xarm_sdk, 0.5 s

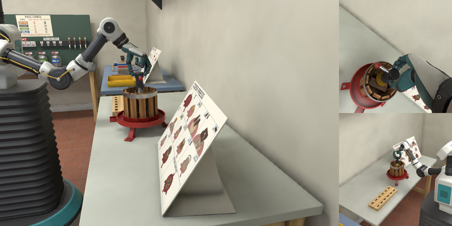R 652 -304 267, 3 0 -100, 100 0 3, 37, tips 15 22 124, 24 74 126, 6 74 126, -10 43 56, -22 42 51. Base. Camera 549 -1387 454, 21 92 -33, 98 -22 0
arm.set_servo_cartesian([652.4, -304.4, 267.2, 178.3, 0.0, 89.8])
arm.set_gripper_position(329)
arm.move_thumb(14.9, 21.9, 124.1)
arm.move_index(24.4, 74.0, 125.7)
arm.move_middle(6.4, 74.1, 125.7)
arm.move_ring(-10.0, 43.4, 55.7)
arm.move_little(-21.8, 41.8, 50.8)
base.move(0.0, 0.0, 0.0)

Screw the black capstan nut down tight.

arm.set_servo_cartesian([652.5, -304.4, 266.9, 178.4, 0.0, 89.8])
arm.set_gripper_position(434)
arm.move_thumb(14.9, 14.4, 124.2)
arm.move_index(23.7, 79.1, 125.2)
arm.move_middle(6.4, 78.7, 125.7)
arm.move_ring(-9.9, 40.8, 63.0)
arm.move_little(-21.4, 39.7, 56.8)
base.move(0.1, 0.1, 0.0)
